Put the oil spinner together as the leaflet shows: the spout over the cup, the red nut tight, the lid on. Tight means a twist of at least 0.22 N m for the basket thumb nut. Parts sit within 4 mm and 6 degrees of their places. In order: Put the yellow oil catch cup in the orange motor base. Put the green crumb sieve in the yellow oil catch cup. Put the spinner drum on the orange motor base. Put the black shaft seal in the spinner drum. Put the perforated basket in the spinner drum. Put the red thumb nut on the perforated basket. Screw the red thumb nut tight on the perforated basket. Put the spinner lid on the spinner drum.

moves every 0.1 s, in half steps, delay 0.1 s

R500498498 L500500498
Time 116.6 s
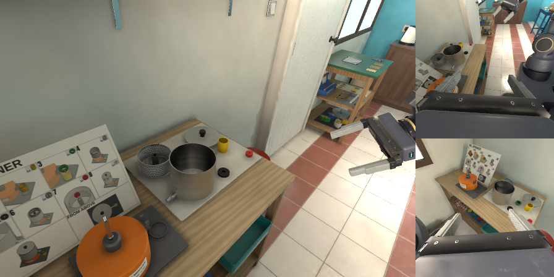C536 R588586359416554509502486599110e627521284 L500581270547547575580514441110e524524176

B501497503
B504488512
B509476523
B514464535
R503504508 B517455543
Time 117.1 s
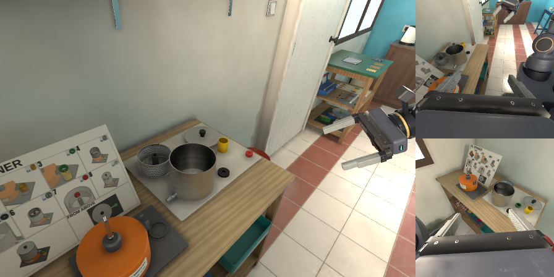C536 R584585366416554506498486599110e627521290 L500581272543547577582514445110e528524179

B520447552
L502498502 B523442556
B524440559
B524441558
B523442557
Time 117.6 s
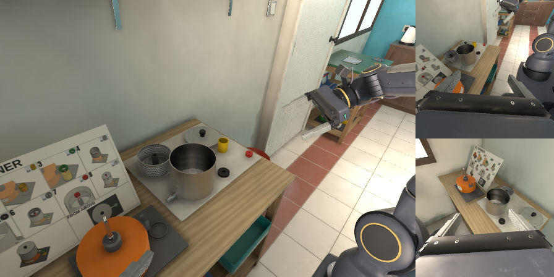C536 R566586394416554489478486597110e623521325 L502581286527547584592514463110e546524198

B520449550
B517455544
B513467533
B509476523
B504489510
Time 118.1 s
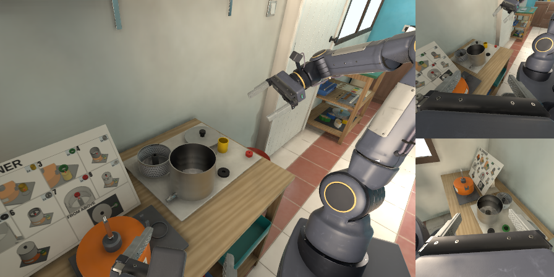C536 R546586414419554475463486592110e613521357 L501581297513547587596514478110e560524219

hold
hold
hold
hold
hold
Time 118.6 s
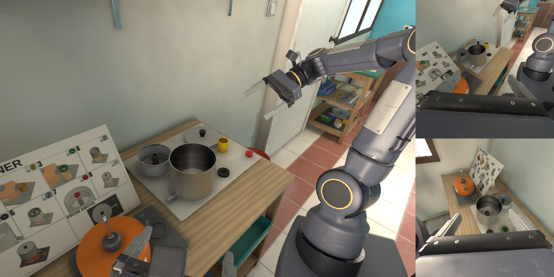C536 R545586414420554475462486591110e611521361 L501581297512547588597514479110e561524221

hold
hold
R500504502498502498500
R496518516497506492500
R492540535492512481500
R489562555489520471500
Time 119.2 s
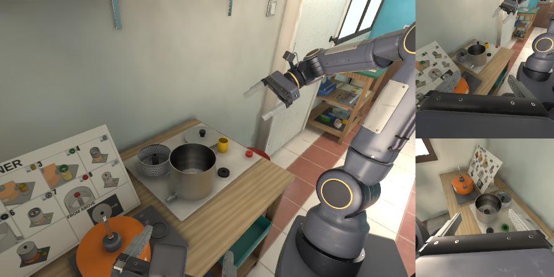C536 R545589417421557476464489593110e610522362 L501581297513547588597514479110e561524221

R485582571488528462500
R484598583491534459500
R481608592493540457500
R480614598497542459500
R476610596500542466500e444538578
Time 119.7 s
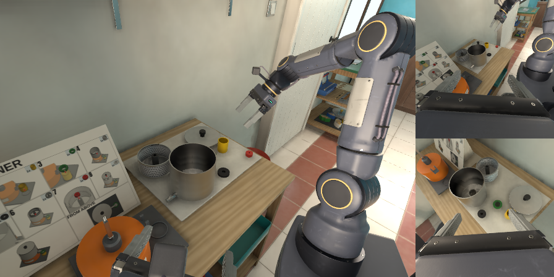C536 R540613438441580489492507599110e599525379 L501581297512547588597514479110e561524221

R475604590504540470500e451542575
R476594580507538477500e454542565
R476578566508532485500e459540553
R480558548507524491500e469534539
R486538533507516495500e479524526
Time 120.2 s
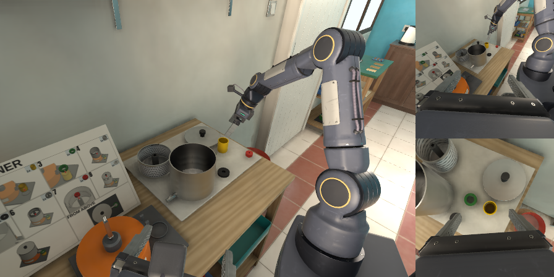C536 R533639459459591508525503597110e585536397 L500581297512547588597514479110e561524221

R492518515504510498500
R498504504
hold
R502498498
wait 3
R502496498
hold
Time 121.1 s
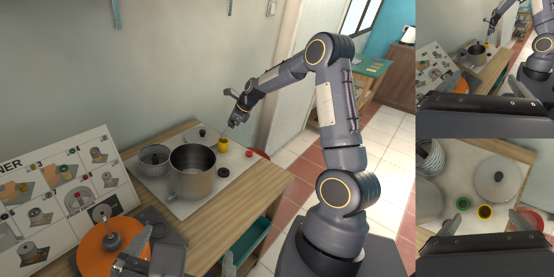C536 R531643462461591512531500595110e582539401 L501581297513547588597514479110e561524221

hold
R502498496
hold
R502498498500500500465
R500514500
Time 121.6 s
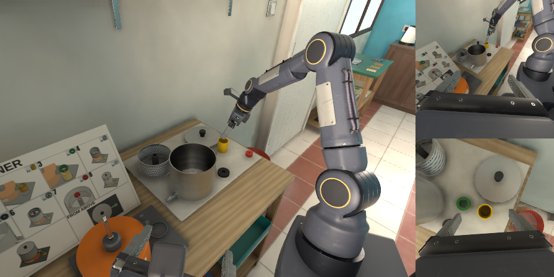C536 R532642462461591512531500595110e582539400 L501581297513547588597514479110e561524221

R498534500
R494552499
R494560499
R494556499
R496542500502500500476
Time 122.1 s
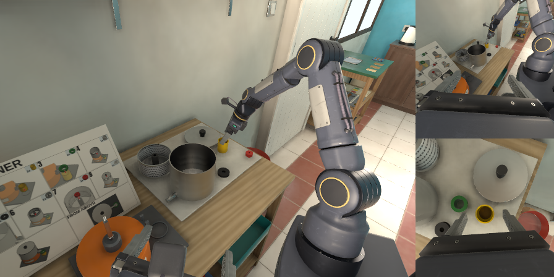C536 R530654462461591512531501595075e580544405 L500581297513547588597514479110e561524221

R498528498
R498520498
R500510498
hold
R502498498
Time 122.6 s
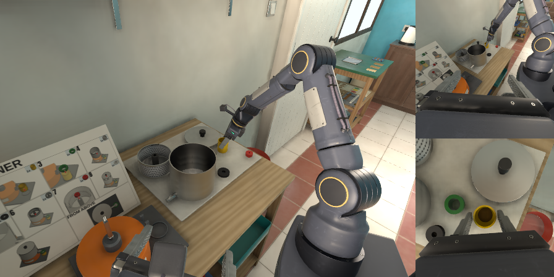C536 R529661462461591512530500595058e578548409 L501581297513547587597514479110e561524221

R502498498500500500485
hold
hold
hold
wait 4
R500480498
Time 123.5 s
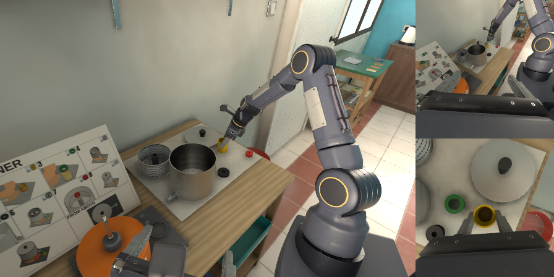C536 R530661462461591512530500595048e578548409 L501581297513547588597514479110e561524221

R500462498
R500448498
R500446498
R502458498
R502474498
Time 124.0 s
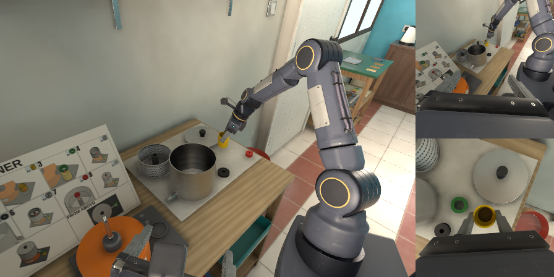C536 R529652462461591513530500595048e579543405 L501581297513547588597514479110e561524221

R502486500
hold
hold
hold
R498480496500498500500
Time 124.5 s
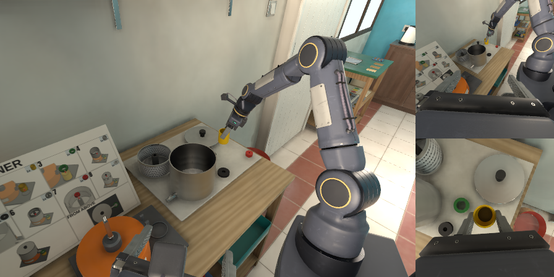C536 R530648462461591512530500595048e580542403 L501581297513547588597514479110e561524221

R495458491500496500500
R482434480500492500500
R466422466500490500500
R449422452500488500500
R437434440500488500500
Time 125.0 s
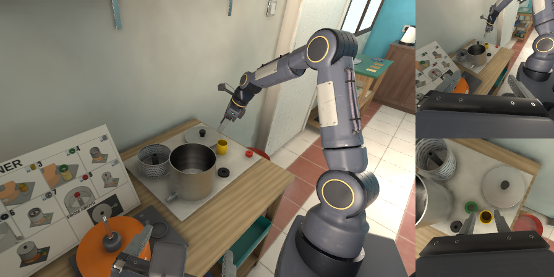C536 R524634457461591510524500597043e581536397 L501581297513547588597514479110e561524221

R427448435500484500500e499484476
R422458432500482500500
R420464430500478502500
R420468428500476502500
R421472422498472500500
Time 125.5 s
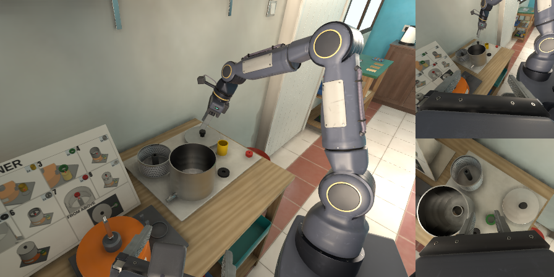C536 R504622439459591503508500600043e579532390 L501581297513547588597514479110e561524221

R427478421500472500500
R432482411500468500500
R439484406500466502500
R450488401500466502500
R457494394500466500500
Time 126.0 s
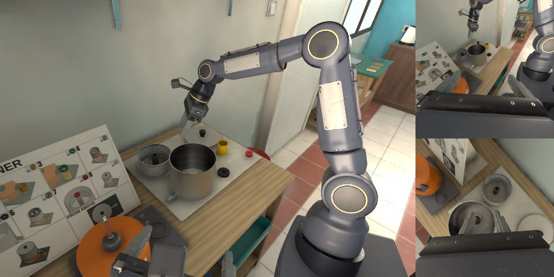C536 R485617417460591492480500598043e573532388 L501581297513547588597514479110e561524221

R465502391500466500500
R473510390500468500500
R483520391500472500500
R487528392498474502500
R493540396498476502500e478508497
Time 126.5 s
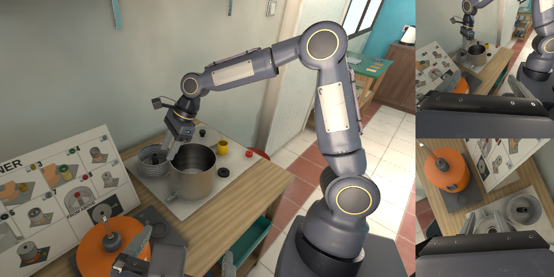C536 R478620388464591481453500588043e568532384 L501581297513547588597514479110e561524221

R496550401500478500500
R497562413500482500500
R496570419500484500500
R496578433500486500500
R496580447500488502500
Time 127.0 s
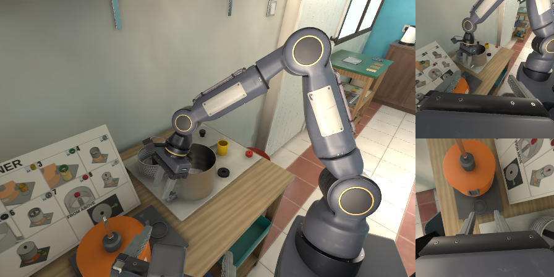C536 R476636364468591475438500578043e559535382 L500581297513547588597514479110e561524221

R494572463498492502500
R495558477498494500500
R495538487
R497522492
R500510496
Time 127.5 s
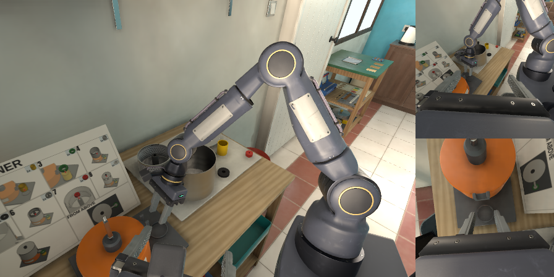C536 R474652356470591472433500574043e547542382 L500581297513547588597514479110e562524221

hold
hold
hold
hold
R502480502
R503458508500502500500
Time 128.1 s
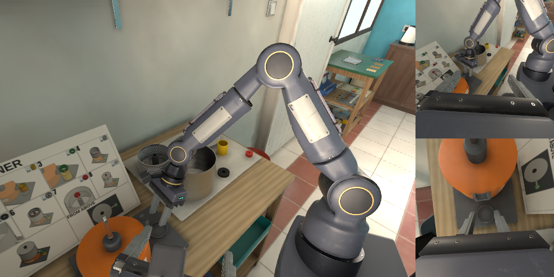C536 R474653356470591472433501574043e546543382 L500581297513547588597514479110e562524221

R507436523500506500500
R515424540500510500500e554466505
R523426561502512500500e563468512
R527438578500512500532
R529452590500516500500
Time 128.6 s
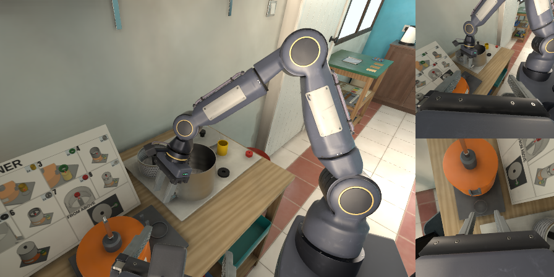C536 R477636366467591475439500579043e558536383 L501581297513547588597514479110e561524221

R533462597500520500500
R534472599500522500500
R534480599500524500500
R538486599500526500500
R544490600500530498500
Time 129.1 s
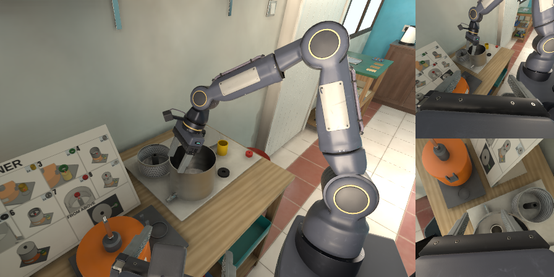C536 R486628393463591482456500590075e571532386 L500581297513547588597514479110e561524221

R549492595500532498500
R553494595502532500500
R559498592502532500500
R564500586500530500500
R568500583500528500500
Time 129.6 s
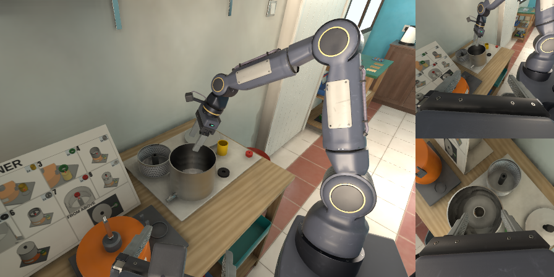C536 R499626418460591493483500599075e579531387 L501581297513547588597514479110e561524221

R575498582500528500500
R573500575500524500500
R575506580500522500500
R573512577502518498500
R571520577502516498500
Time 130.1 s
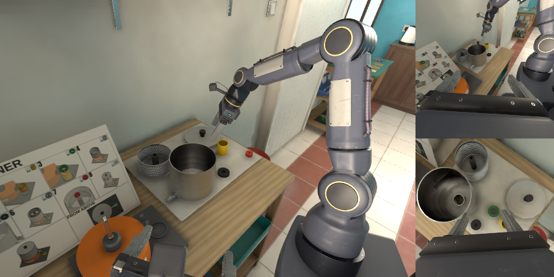C536 R518628440459591502506501600075e585530389 L501581297513547588597514479110e561524221

R560532568500514500500e504520533
R549544560500510500500
R535550543500508500500
R517548524500506500500
R507534511
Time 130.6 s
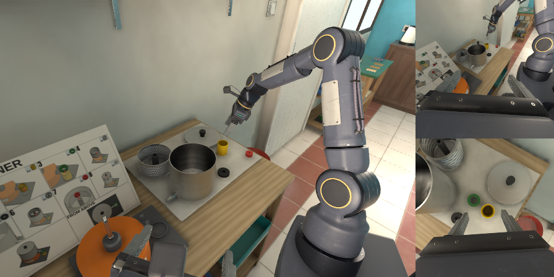C536 R531638455460591506516501599075e585536397 L501581297513547588597514479110e561524221

R502520504502502500500
R500508500
hold
hold
R502498498
R502502498
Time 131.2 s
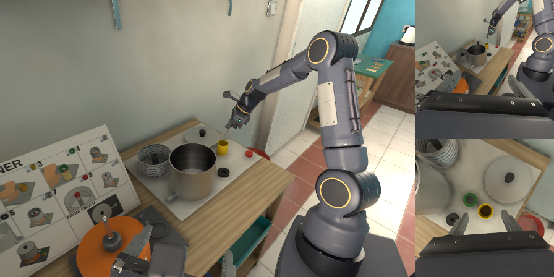C536 R531643456460591507517500598075e583538400 L501581297513547588597514479110e561524221

R500518498
R496536500
R494554499
R492560501
R494552499
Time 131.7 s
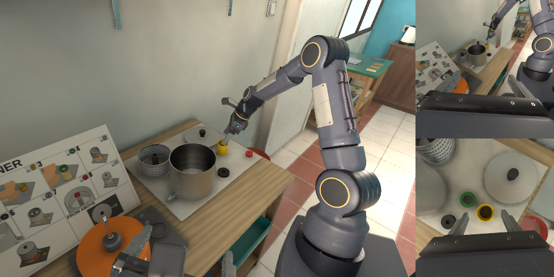C536 R530652457460591507517500598075e581542403 L501581297513547588597514479110e561524221

R496538500500500500483
R498526500
R498518500
R500508500
hold
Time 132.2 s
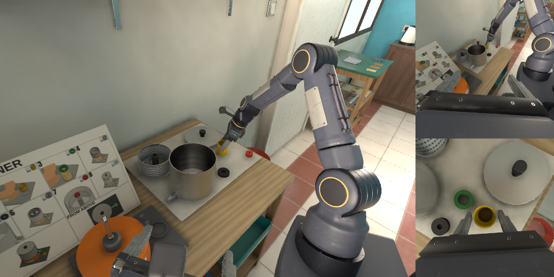C536 R528661457460591507517500598058e579548408 L501581297513547588597514479110e561524221

hold
R502498496500500500485
hold
hold
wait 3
R500480500
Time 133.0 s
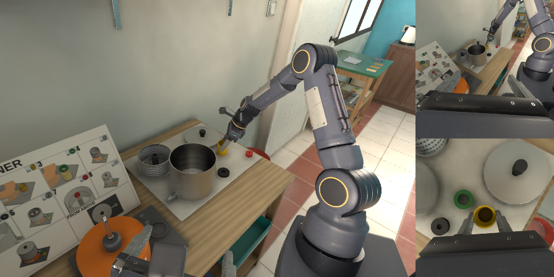C536 R529661457460591507517500598048e579548409 L501581297513547588597514479110e561524221

R500462500
R502446498
R502448496
R502458498
R500472500
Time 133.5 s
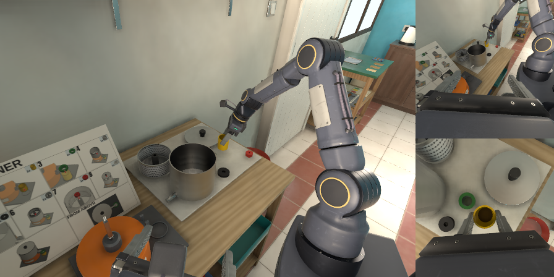C536 R529652457460591507518500598048e580543404 L501581297513547588597514479110e561524221

hold
R500496498
hold
hold
R500478498
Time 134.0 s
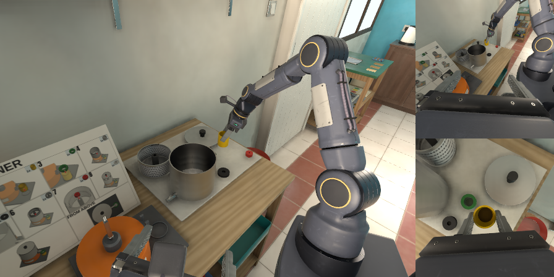C536 R529648457460591507517500598048e580541403 L501581297513547588597514479110e561524221

R497454496500496500500
R485428488500494500500
R474412479500492500500
R457410469500490500500
R445416457500488500500
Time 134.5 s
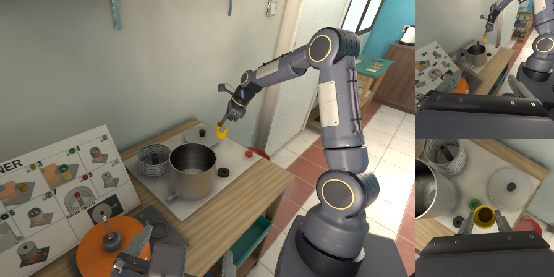C536 R524633454460591505513500599048e582536396 L501581297513547588597514479110e561524221

R430428445500486500500
R425442440500484502500
R421456434500482502500
R420464430500480500500
R421472424500476500500e480502496
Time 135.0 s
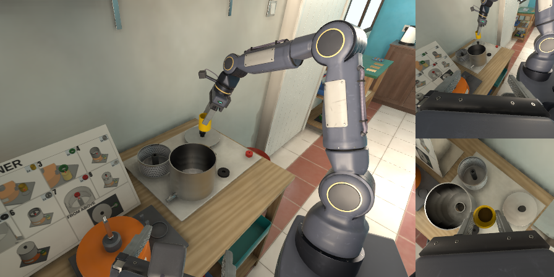C536 R505617439459591499498500600048e580531389 L501581297513547588597514479110e561524221

R425480418500474500500
R432486413500472502500
R437490406500470502500
R446496401500470500500
R454502396500470500500
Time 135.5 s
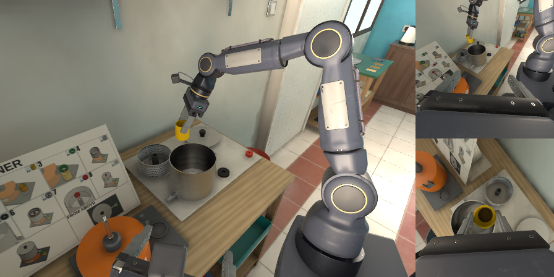C536 R486613416461591489473500596048e574532387 L501581297513547588597514479110e561524221

R467510393500472500500
R475518394498474500500
R481528393498474500500
R487536396500476502500
R490546398500480502500
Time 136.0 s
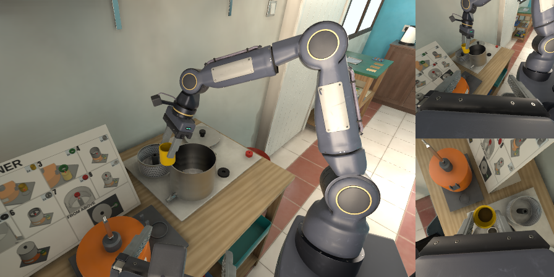C536 R478618388465591479450501586048e568532384 L501581297513547588597514479110e561524221

R494556403500482500500
R497568411500484500500e460516497
R498576421500486500500e454522500
R498582435500488500500
R494582447500490502500
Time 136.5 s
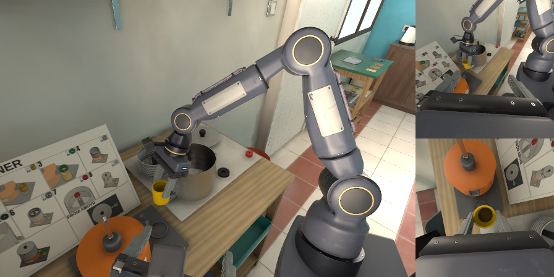C536 R476636364469592474437500578048e559535382 L501581297513547588597514479110e561524221

R492572463500492502500
R493558475
R496540485500498500500
R499524494500498500500
R500510498500498500500
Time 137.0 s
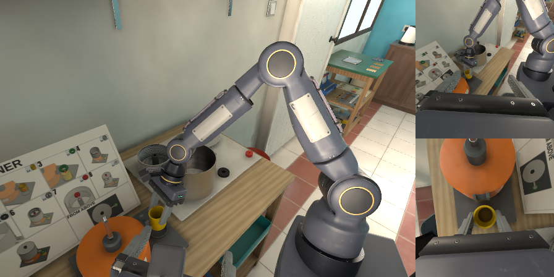C536 R474652356470591473433500574048e547542381 L500581297513547588597514479110e561524221

hold
hold
R502508500
R502520500
R502526500
R502522500
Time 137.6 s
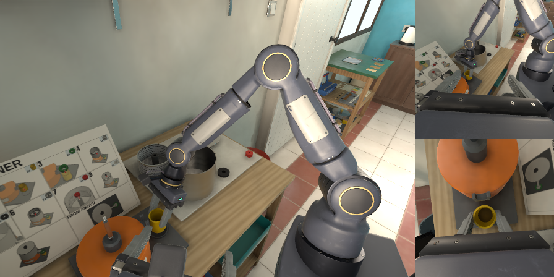C536 R474655356470591472433500574048e545544382 L501581297513547588597514479110e561524221

R502518500
R502512500
R500506500
hold
hold
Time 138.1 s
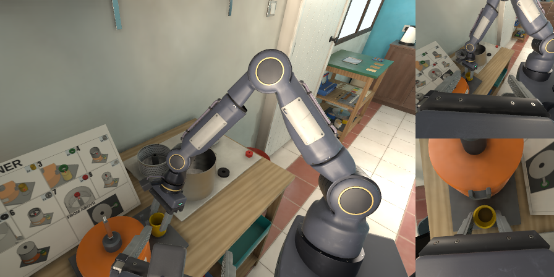C536 R474659356470591472433501574048e542547383 L501581297513547588597514479110e561524221

R502500498500500500522
hold
hold
hold
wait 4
R502478500
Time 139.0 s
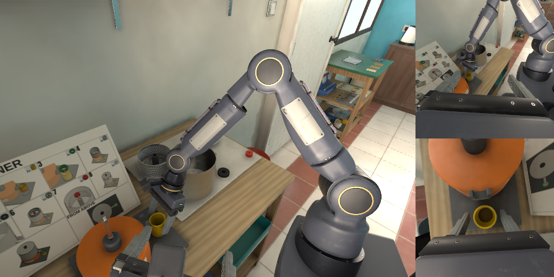C536 R474659356470591472433501574070e542547383 L500581297513547588597514479110e561524221

R502454502
R505426511500504500500
R509412523500508500500e555458499
R516410548500510500500
R522424571500512500509
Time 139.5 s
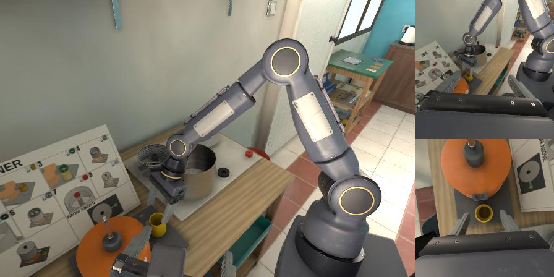C536 R474646358469591473435500576070e551539381 L500581297513547588597514479110e561524221

R523440589500516500500
R526450600500520500500
R529460606500524500500
R531468607500528500500
R533474607500532500500
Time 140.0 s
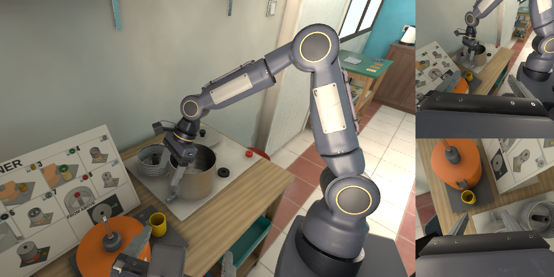C536 R481630382465591478448500585079e566533385 L501581297513547588597514479110e561524221

R539476608500534500500
R548478605500536500500
R554480601502536500500
R561484598502536500500
R565490593500534500500
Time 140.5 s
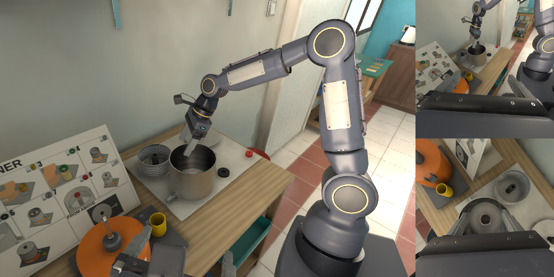C536 R491624410460591490477500597079e576531386 L501581297513547588597514479110e561524221

R571500591500532500500
R572510585502528500500
R572528583502524498500
R565544574500520500500e505516527
R553564563500518500500e495524538
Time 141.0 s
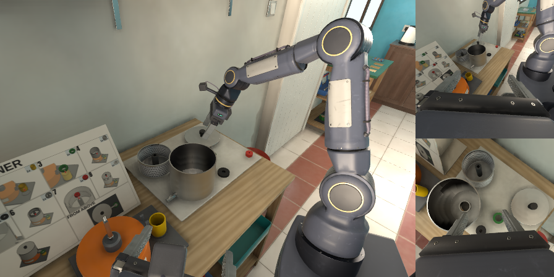C536 R509626434459591502505500600079e582530388 L501581297513547588597514479110e561524221

R537576547502514500500
R519574526502510500500
R510564513500508500500
R504542502
R502526500500502500500
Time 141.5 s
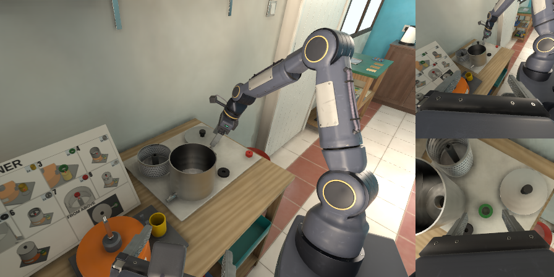C536 R518644445460591507516500599079e579537397 L500581297513547588597514479110e561524221

R500510500502502500500
R500502498
hold
hold
R498518500
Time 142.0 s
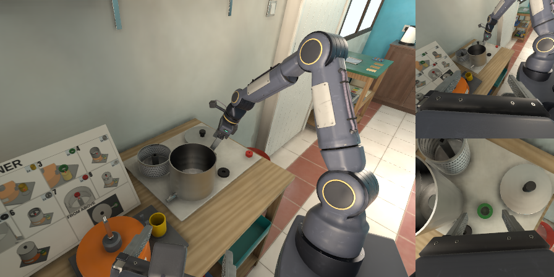C536 R518648446460591507518500598079e577539399 L501581297513547588597514479110e561524221

R496538500
R494556499
R494560501500500500500
R496552500
R498538500500500500482
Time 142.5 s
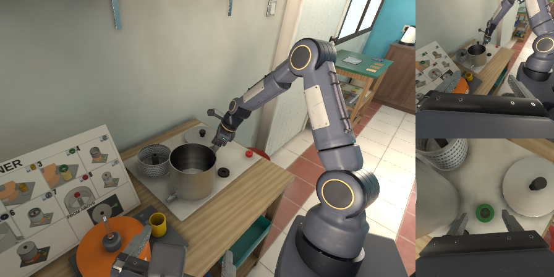C536 R516659446460591507518500598079e574545404 L501581297513547588597514479110e561524221

R498526498
R498518498
R500508500
R502502500
hold
